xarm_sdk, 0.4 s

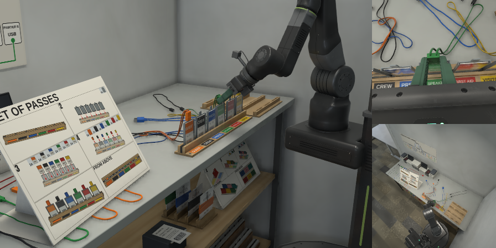R 287 350 1020, 70 20 -69, 28 -96 0, 21. Base. Camera -723 1481 1413, 69 -65 -31, -69 -73 0
arm.set_servo_cartesian([286.7, 349.7, 1020.3, 179.9, -46.3, 16.1])
arm.set_gripper_position(159)
base.move(0.0, 0.0, 0.0)

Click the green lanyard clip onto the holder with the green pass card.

arm.set_servo_cartesian([282.4, 348.7, 1019.0, 179.9, -48.9, 16.1])
arm.set_gripper_position(0)
